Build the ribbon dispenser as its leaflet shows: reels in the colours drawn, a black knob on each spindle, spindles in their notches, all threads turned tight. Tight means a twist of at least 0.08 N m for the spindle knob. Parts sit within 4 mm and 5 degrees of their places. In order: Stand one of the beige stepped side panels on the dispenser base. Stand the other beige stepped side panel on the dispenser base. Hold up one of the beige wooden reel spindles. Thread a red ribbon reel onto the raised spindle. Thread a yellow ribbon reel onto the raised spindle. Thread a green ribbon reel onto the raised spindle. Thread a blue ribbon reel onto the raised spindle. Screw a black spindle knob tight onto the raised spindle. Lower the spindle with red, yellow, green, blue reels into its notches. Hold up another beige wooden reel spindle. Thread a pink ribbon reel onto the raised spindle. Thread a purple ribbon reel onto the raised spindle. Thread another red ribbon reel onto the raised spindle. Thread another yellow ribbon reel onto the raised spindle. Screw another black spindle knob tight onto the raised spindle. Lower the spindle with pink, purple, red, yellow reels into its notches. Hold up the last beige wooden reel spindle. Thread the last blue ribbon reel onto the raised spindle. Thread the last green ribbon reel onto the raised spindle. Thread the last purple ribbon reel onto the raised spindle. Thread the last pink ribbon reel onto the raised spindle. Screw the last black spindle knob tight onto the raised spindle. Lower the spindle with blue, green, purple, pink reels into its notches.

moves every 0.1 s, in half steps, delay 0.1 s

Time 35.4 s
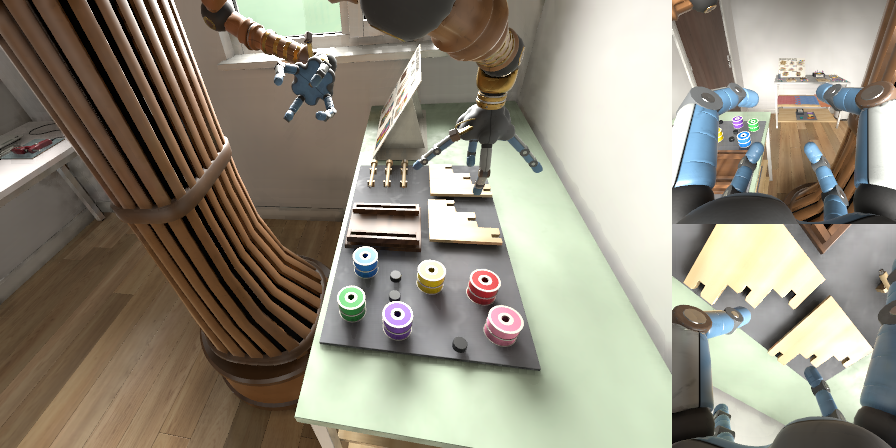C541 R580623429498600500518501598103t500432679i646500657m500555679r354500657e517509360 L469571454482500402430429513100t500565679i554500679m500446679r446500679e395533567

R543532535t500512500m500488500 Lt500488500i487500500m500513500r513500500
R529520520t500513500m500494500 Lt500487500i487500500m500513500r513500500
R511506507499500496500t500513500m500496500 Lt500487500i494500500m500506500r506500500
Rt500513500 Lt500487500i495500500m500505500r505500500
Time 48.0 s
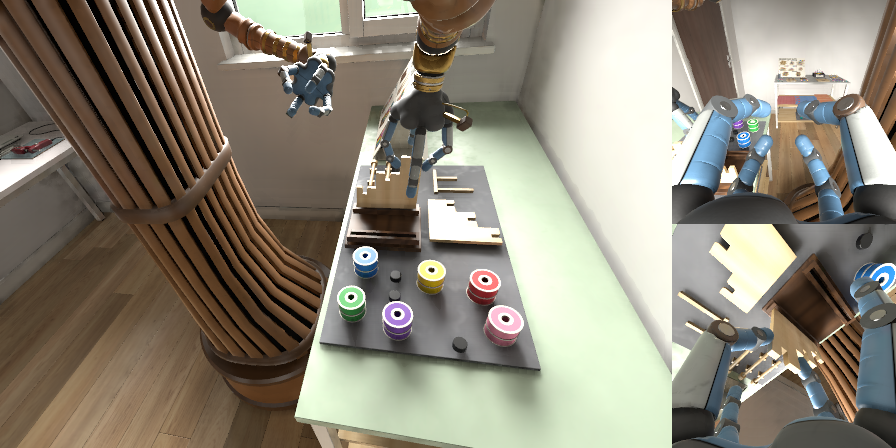C541 R533604417489599502402489518046t500467678i615500677m500533679r384500676e512493324 L469571454482500402430429513056t500538679i537500679m500463679r463500679e395532567

R488506500499500494500
R492502499
hold
hold
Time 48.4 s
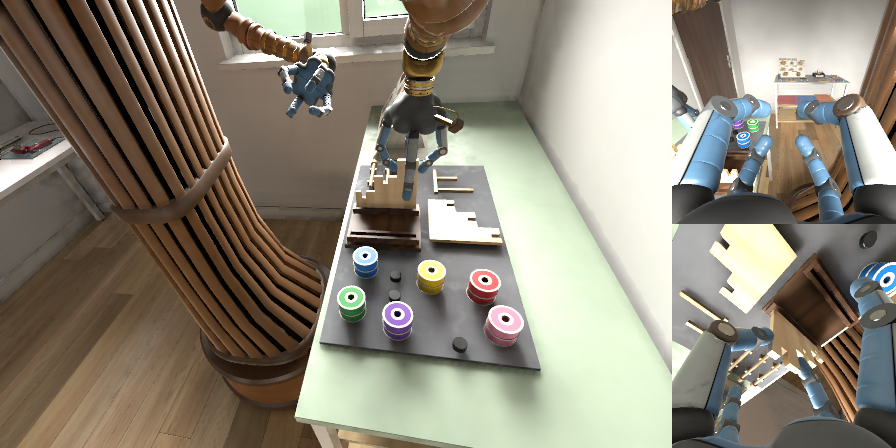C541 R532605417493600501402493518046t500467678i615500677m500533678r384500676e512494324 L469571454482500402430429513056t500538679i537500679m500463679r463500679e395532567

Rt500505498m500491496
Rt500502500m500497499
Rt500499500m500501500
Rt500499500
Rt500498499m500502500
R498500498t500498500m500503500
R498500498t500494500i507500497m500506500r493500497
Rt500493500i517500491m500507500r482500490
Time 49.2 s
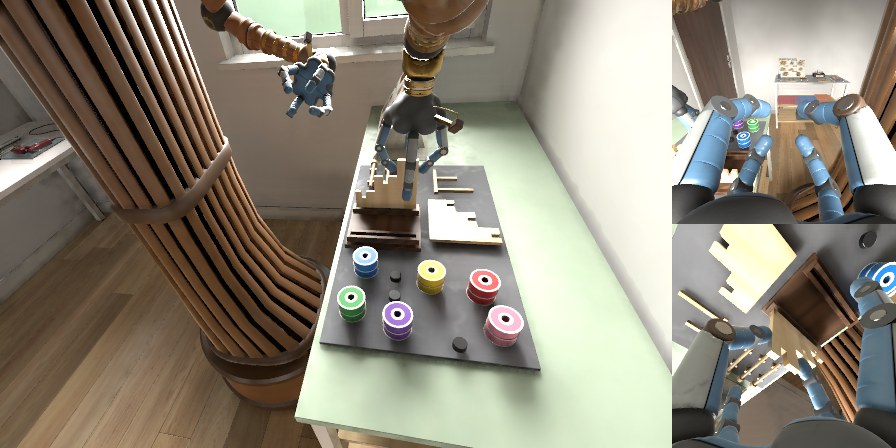C541 R531605417493600501402493518054t500463679i616500677m500537679r383500676e512494324 L469571454482500402430429513056t500538679i537500679m500463679r463500679e395532567

Ri517500491r480500488
Ri516500490r481500487
R498494498i515500489r486500490
R500476498i512500490r490500493
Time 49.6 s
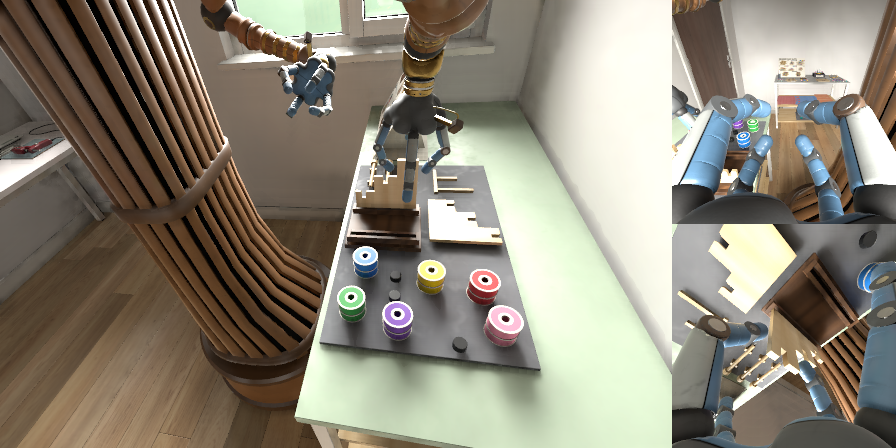C541 R531605417493600501402493518065t500457678i637500665m500542679r360500662e512494324 L469571454482500402430429513056t500538679i537500679m500463679r463500679e395532567

R503454496500502498500i508500493
R513438490500510498500i504500496
R522434485500520500500
R531460478498534500500
